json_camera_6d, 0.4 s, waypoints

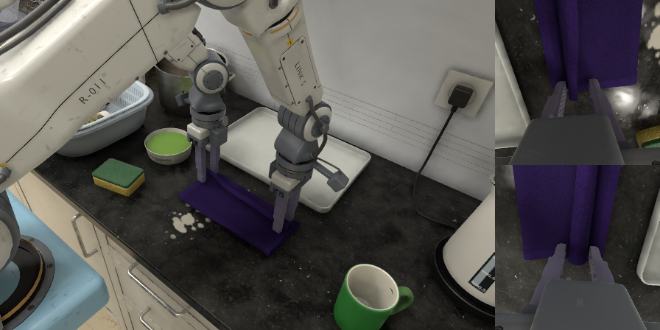R 72 110 704, -7 77 64, 64 -46 62, 29. L -89 17 800, -7 77 64, -64 46 -62, 29. Camera 561, 7 -77 -64
{"right": {"position": [0.072, 0.110, 0.704], "rotation": [-0.768, -0.447, 0.458, 0.637, -0.459, 0.620], "gripper": 0.029}, "left": {"position": [-0.089, 0.017, 0.800], "rotation": [0.768, 0.447, -0.458, -0.636, 0.457, -0.622], "gripper": 0.029}}

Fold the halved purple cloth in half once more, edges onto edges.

{"right": {"position": [0.077, 0.099, 0.702], "rotation": [-0.769, -0.446, 0.458, 0.636, -0.460, 0.619], "gripper": 0.037}, "left": {"position": [-0.084, 0.007, 0.799], "rotation": [0.768, 0.447, -0.458, -0.637, 0.458, -0.620], "gripper": 0.043}}
